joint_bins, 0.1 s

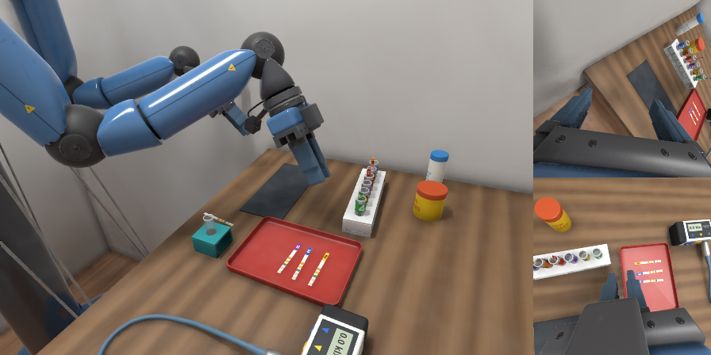R joints -12 19 92 -29 -95 37, 604 -211 925, 33 -42 -84, -55 -81 19, 18. L joints -7 -9 116 13 -68 -162, 502 113 892, 59 -29 -75, 7 -91 41, 94. Torso joints 701. Camera 467 -700 1227, 8 85 -51, 99 -13 -7

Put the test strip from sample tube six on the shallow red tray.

125 137 114 129 135 134 49 128 128 128 128 128 128 255 128
